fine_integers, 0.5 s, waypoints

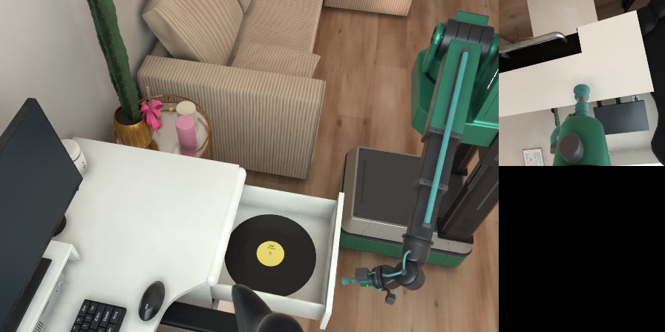R 297 685 667, 81 0 -58, 0 100 0, 40. Camera 453 1276 1949, 12 -59 -80, -98 -21 0
29657,68545,66664,13,21923,7,4000

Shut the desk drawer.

30559,68500,66253,-6,21817,-33,4000
